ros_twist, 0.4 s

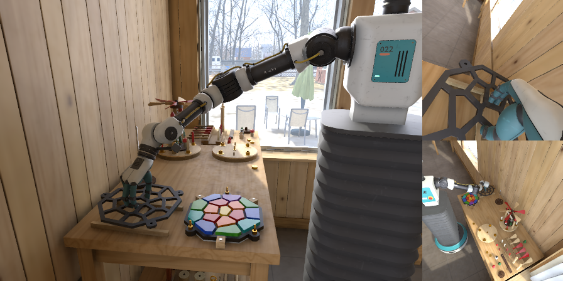R 329 -673 66, 0 -2 -100, 99 -14 0, 43, tips 15 14 124, 23 70 125, 7 74 125, -9 40 59, -21 40 53. Base. Camera 934 -184 489, -89 -36 -29, -37 93 0

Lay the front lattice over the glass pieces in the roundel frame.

twist: {linear: {x: -0.004, y: 0.049, z: 0.012}, angular: {x: 0.01, y: -0.02, z: -0.54}}
gripper: {position: 0.028}
thumb: {thumb_x: 0.000, thumb_y: 0.000, thumb_z: 0.000}
index: {index_x: 0.000, index_y: 0.000, index_z: 0.000}
middle: {middle_x: 0.000, middle_y: 0.000, middle_z: 0.000}
ring: {ring_x: -0.001, ring_y: 0.002, ring_z: -0.002}
little: {little_x: 0.000, little_y: 0.002, little_z: -0.002}
cmd_vel: {linear: {x: 0.000, y: 0.000}, angular: {z: 0.000}}
